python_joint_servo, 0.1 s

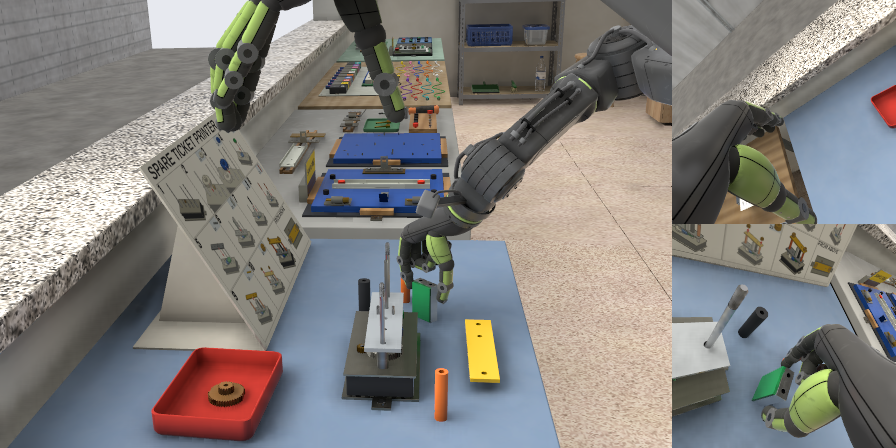R joints 98 74 -120 116 42 -74 104, 439 -415 51, 0 -1 -100, 67 -74 1, 31, tips 15 15 125, 15 78 125, 6 44 75, -10 40 66, -21 39 60. L joints 111 20 -73 79 -107 98 -125, 551 66 410, 0 0 -100, -100 0 0, 96, tips 15 12 123, 21 -106 124, 4 -106 125, -13 -107 122, -28 -104 102. Torso joints 415. Base. Camera 503 619 513, 6 -94 -33, -100 -5 -3
right.servo_j([1.704, 1.285, -2.099, 2.032, 0.735, -1.298, 1.823])
right.gripper.move(0.031)
right.move_thumb(0.015, 0.015, 0.125)
right.move_index(0.015, 0.078, 0.125)
right.move_middle(0.006, 0.044, 0.075)
right.move_ring(-0.010, 0.040, 0.066)
right.move_little(-0.021, 0.039, 0.060)
left.servo_j([1.941, 0.355, -1.271, 1.383, -1.865, 1.715, -2.174])
left.gripper.move(0.096)
left.move_thumb(0.015, 0.012, 0.123)
left.move_index(0.021, -0.106, 0.124)
left.move_middle(0.004, -0.106, 0.125)
left.move_ring(-0.013, -0.107, 0.122)
left.move_little(-0.028, -0.104, 0.102)
torso.move(0.415)
base.move(0.000, 0.000, 0.000)

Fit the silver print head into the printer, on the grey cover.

right.gripper.move(0.023)
right.move_thumb(0.015, 0.021, 0.125)
right.move_index(0.015, 0.073, 0.125)
right.move_middle(0.007, 0.044, 0.074)
right.move_ring(-0.010, 0.040, 0.065)
right.move_little(-0.021, 0.038, 0.060)
